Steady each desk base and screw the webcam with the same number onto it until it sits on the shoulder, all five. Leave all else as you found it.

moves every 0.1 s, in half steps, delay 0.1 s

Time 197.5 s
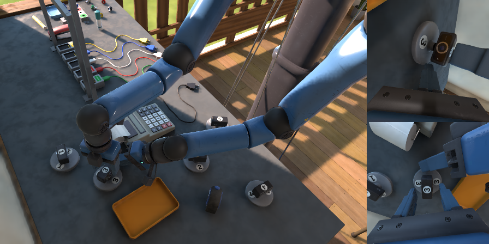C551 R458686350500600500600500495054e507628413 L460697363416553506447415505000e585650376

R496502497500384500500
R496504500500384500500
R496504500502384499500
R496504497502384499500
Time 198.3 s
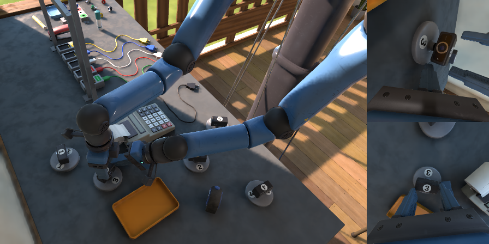C551 R458685350500600500482500598054e507628413 L460697363416553506447415505000e585650375

R496522497500414500500
R497540499500464500460
R496536497500492500460
R496518497500500500460
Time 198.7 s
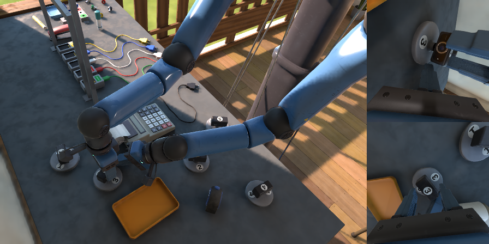C551 R458691351500600500437500578054e507628413 L460697363416553506447415505000e585650376

hold
R497504499
R496504497499500498460
R496504497502500499469
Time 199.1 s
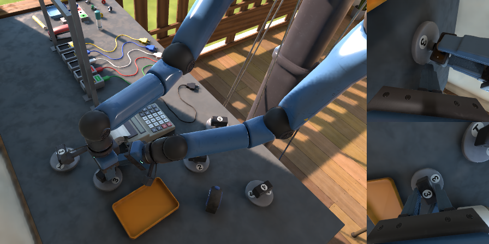C551 R458692350499600500437500578029e507628413 L460697363416553506447415505000e585650375

R496504497502500499500
hold
hold
R499502498500550500500
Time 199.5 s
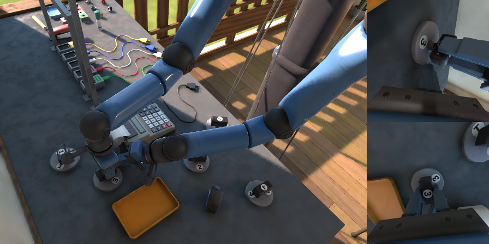C551 R458692350499600500437500578028e507628413 L460697363415553506447415505000e585650375

R501502497500600500500
R501502497501614497500
R501502497499616498500
R499502498500618500500
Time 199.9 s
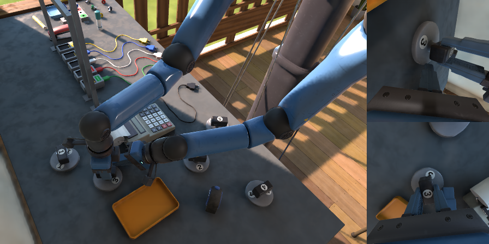C551 R458692350499600500514500599028e507628413 L460697363416553506447415505000e585650376

R498502496501616497500
R498502496501616497500
R496502497502618499500
R496502497500618500500
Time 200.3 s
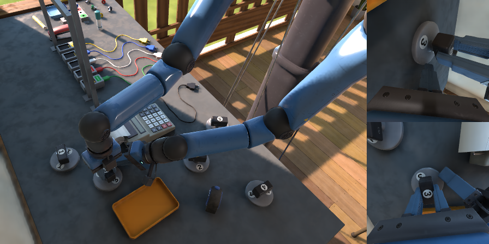C551 R458692349500600500587500550028e507627412 L460697363416553506447415505000e585650376

R497502499500616500500
R496502500500616500500
R496502500502616499500
R496502500502616499500
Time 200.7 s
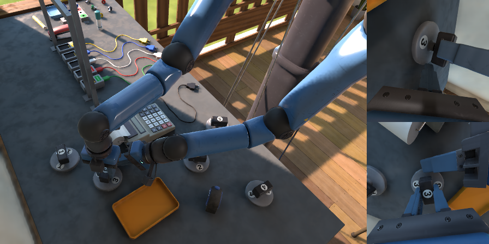C551 R457692349500600500589500453028e506627412 L460697363416553506447415505000e585650376

R496502502502616499500
R496502502500618500500
R497502504502618499500
R497502504502616499500
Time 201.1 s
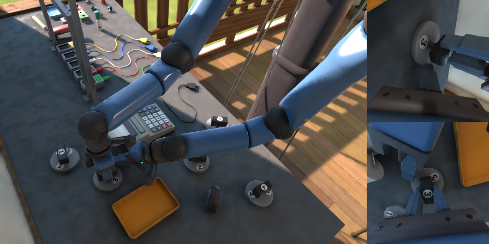C551 R457692350500600499529499404028e506627412 L460697363416553506447415505000e585650376

R499502503502616499500
R499502503503616501500
R500502504503616501500
R502502504502616499500
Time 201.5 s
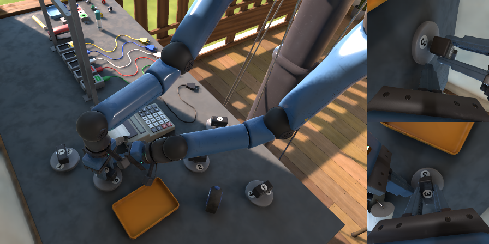C551 R457692350500600499443499418028e506627413 L460697363416553506447415505000e585650376

R502502504502616499500
R501502502502616499500
R503502501502618499500
R503502501503618501500
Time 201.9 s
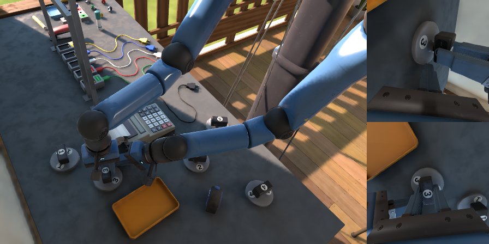C551 R457692351500600499400500494028e507628413 L460697363416553506447415505000e585650376

R503502501502608499500
R501502502502566499500
R500502500
hold
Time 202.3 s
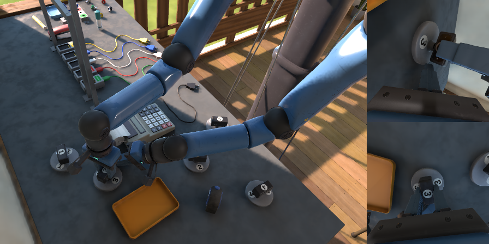C551 R458692351500600500410500544028e507628413 L460697363416553506447415505000e585650376

R500502500502500499500
hold
R497502499500500500500
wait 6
R497502499500500500500
R497502499500500500526
hold
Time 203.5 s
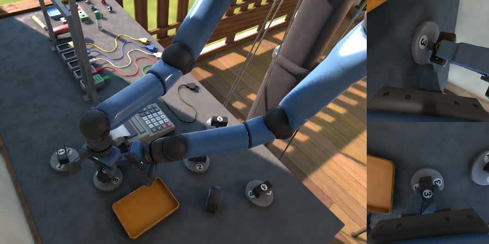C551 R458692351500600499411500545028e507628413 L460697363415553506447415505000e585650376

hold
hold
hold
hold
hold
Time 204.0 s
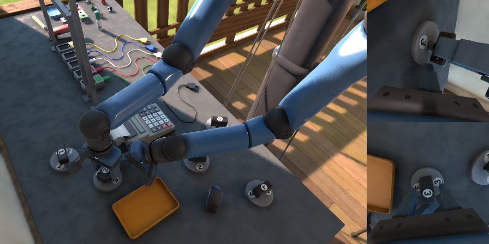C551 R458692351500600499411500545054e507628413 L460697363415553506447415505000e585650376

R495488496502468499500
R495466496502422499500
R497464495502396499500
R498486496502386499500
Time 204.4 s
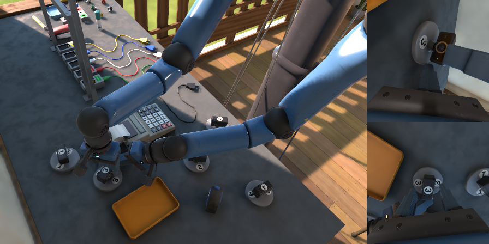C551 R458686350500600500401500485054e507628413 L460697363415553506447415505000e585650376

R496500497502384499500
R495504498500384500500
R496504497499384498500
R497504499502384499500
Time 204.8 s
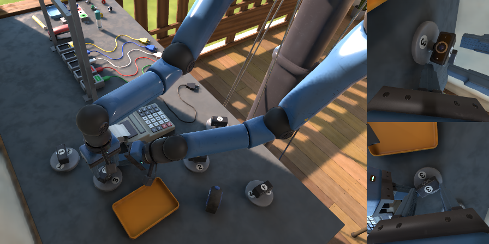C551 R458686350500600500441500420054e507628413 L460697363415553506447415505000e585650376

R496502497502384499500
R496502497502384499500
R497504499500384500500
R497504499499384498500
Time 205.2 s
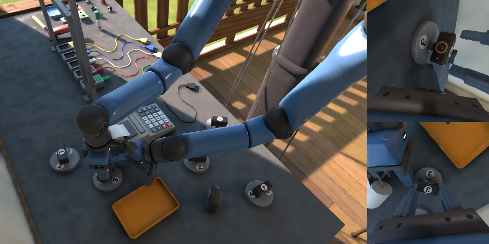C551 R458686350499600500526500403054e507628413 L460697363415553506447415505000e585650376

R496504497502384499500
R496502497502384499500
R497502499500384500500
R496502500500384500500
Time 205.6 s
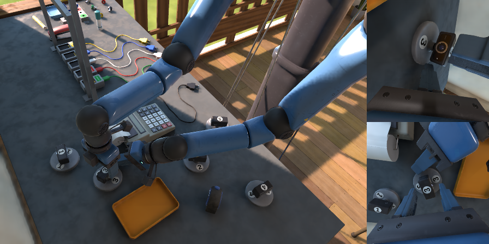C551 R458686350500600500592500460054e507628413 L460697363415553506447415505000e585650376

R496504500502384499500
R496504497502384499500
R496504497500384500500
R496502497500384500500
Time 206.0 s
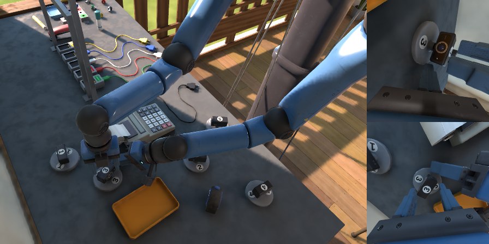C551 R458686350500600500588500547054e507628413 L460697363416553506447415505000e585650376

R496502500502384499500
R496502500502384499500
R496504497500384500500
R496504497499384498500
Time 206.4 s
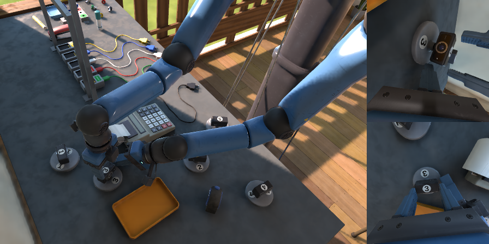C551 R458686350500600500507500600054e507628413 L460697363415553506447415505000e585650375

R496506497499384498500
R495508498500384500500
R497520499500410500500
R497538499502458499500
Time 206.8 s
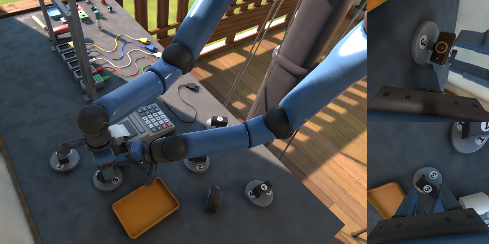C551 R458688350500600500441500580054e507628413 L460697363416553506447415505000e585650375

R496538497500490500460
R496520497500500500460
R497506499500500500460
hold
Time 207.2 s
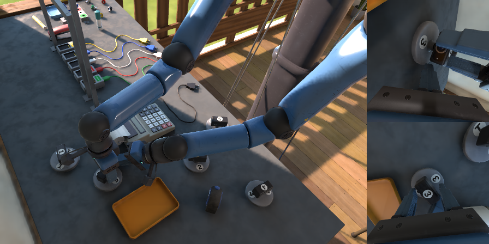C551 R458692351500600500437500577043e507628413 L460697363415553506447415505000e585650375

R496502497500500500460
R496504497500502500470
hold
hold
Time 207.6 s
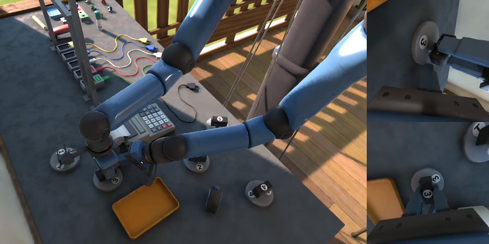C551 R458692350500600500437500578028e507628413 L460697363415553506447415505000e585650375

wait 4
R494506497
R493508495
hold
hold
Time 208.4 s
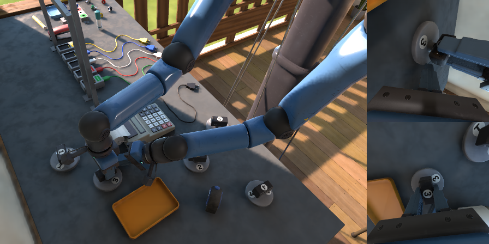C551 R458692350500600500437500578028e507627412 L460697363415553506447415505000e585650375

R495506496500550500500
R498506496500600500500
R498506496500614500500
R495506496500616500500
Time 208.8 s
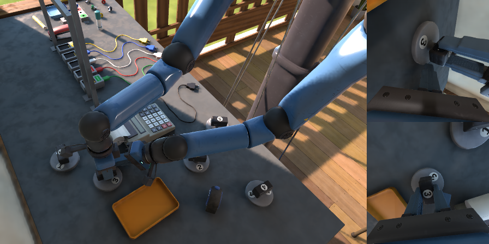C551 R458692350500600500481500598028e507627412 L460697363415553506447415505000e585650376

R495506496500618500500
R495506496500618500500
R495506496500618500500
R494506497500612500500
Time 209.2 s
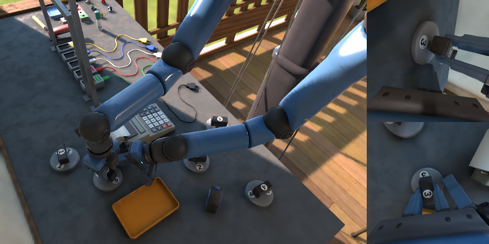C551 R458692350500600500565500576028e506627412 L460697363415553506447415505000e585650375

R494506497500584500500
R495506498500554500500
R495506498500540500500
R495506498500538500500
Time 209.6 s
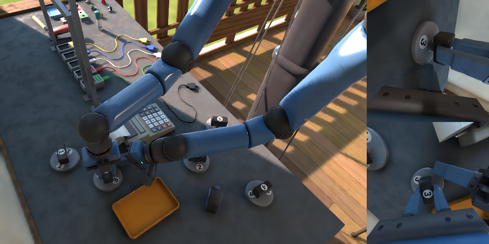C551 R458692349500600500596500528028e506626411 L460697363415553506447415505000e585650375

R495506498500540500500
R495506498500544500500
R495506498500572500500
R493506499500602500500
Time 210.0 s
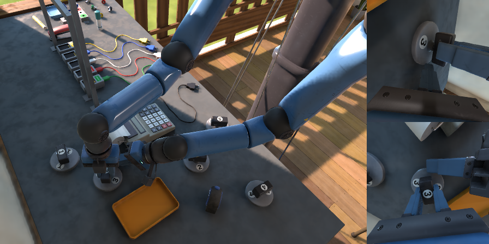C551 R457692349500600500600500494028e506626411 L460697363415553506447415505000e585650375

R493506499500614500500
R494506501500616500500
R494506501500616500500
R494506501500616500500
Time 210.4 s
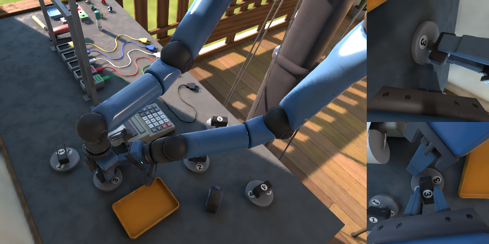C551 R457692349500600500559500419028e506626411 L460697363415553506447415505000e585650375

R495506503501616502500
R496506502501616502500
R496506502500616500500
R496506502500618500500
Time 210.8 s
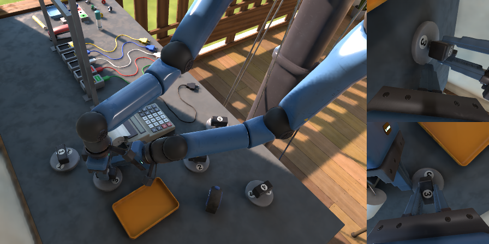C551 R457692350500600500474500403028e506626412 L460697363415553506447415505000e585650376

R498506501500618500500
R498506501500610500500
R498506501500582500500
R497506499500554500500
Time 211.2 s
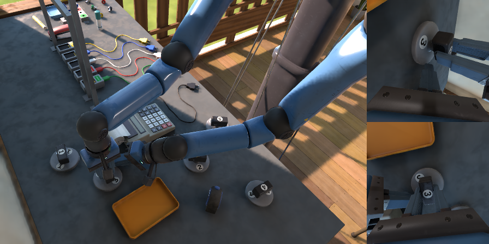C551 R457693350500600500408500461028e506627412 L460697363415553506447415505000e585650375

R497506499502542499500
R497506499500538500500
R497506499500538500500
R497506499502544499500
